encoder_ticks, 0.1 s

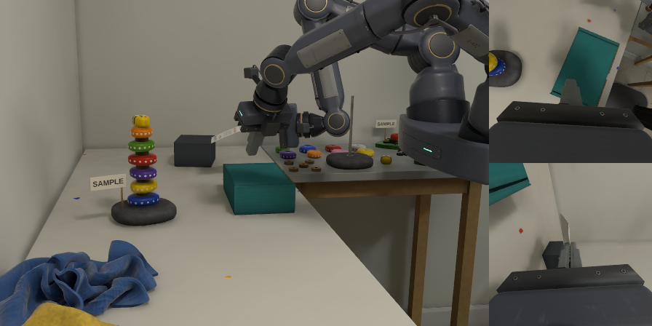R joints 4 68 -1 121 14 -99 73, 538 -233 141, 95 -31 -9, 10 0 100, 0. L joints 20 61 41 85 139 -37 -42, 580 41 141, 18 -51 -84, -95 -32 0, 0. Torso joints 549. Base. Camera 773 1319 407, -13 -97 -22, -99 14 1
2098,2817,2034,3424,2208,920,2874,0,2280,2737,2511,3014,3634,1624,1569,0,549,0,0,2048

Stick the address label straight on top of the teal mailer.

2049,2852,2083,3420,2264,897,2844,0,2280,2736,2512,3014,3635,1622,1569,0,548,0,0,2048
